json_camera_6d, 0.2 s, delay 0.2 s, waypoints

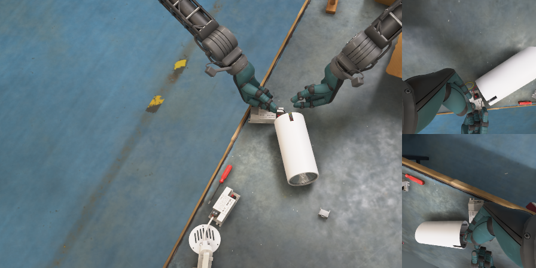R 192 -69 1500, 76 57 -33, 5 45 89, 0, tips 15 39 125, 17 51 125, 6 45 64, -10 42 57. L 257 -85 1498, -91 32 25, -37 -42 -83, 4, tips 15 -33 124, 16 -60 125, 7 -44 74, -10 -40 66. Base. Camera 1352, -8 -49 -87
{"right": {"position": [0.192, -0.069, 1.500], "rotation": [-0.652, 0.690, -0.316, 0.047, 0.452, 0.891], "gripper": 0.000, "thumb": [0.015, 0.039, 0.125], "index": [0.017, 0.051, 0.125], "middle": [0.006, 0.045, 0.064], "ring": [-0.010, 0.042, 0.057]}, "left": {"position": [0.257, -0.085, 1.498], "rotation": [0.163, 0.849, -0.503, -0.373, -0.419, -0.828], "gripper": 0.004, "thumb": [0.015, -0.033, 0.124], "index": [0.016, -0.060, 0.125], "middle": [0.007, -0.044, 0.074], "ring": [-0.010, -0.040, 0.066]}, "base": [0.000, 0.000, 0.000]}

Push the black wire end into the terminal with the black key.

{"right": {"position": [0.201, -0.074, 1.503], "rotation": [-0.730, 0.670, -0.137, 0.150, 0.353, 0.924], "gripper": 0.000, "thumb": [0.017, 0.051, 0.122], "index": [0.017, 0.046, 0.123], "middle": [0.006, 0.045, 0.064], "ring": [-0.010, 0.042, 0.057]}, "left": {"position": [0.251, -0.090, 1.496], "rotation": [0.227, 0.835, -0.501, -0.304, -0.428, -0.851], "gripper": 0.004, "thumb": [0.015, -0.033, 0.124], "index": [0.015, -0.061, 0.125], "middle": [0.007, -0.044, 0.074], "ring": [-0.010, -0.040, 0.066]}, "base": [0.000, 0.000, 0.000]}
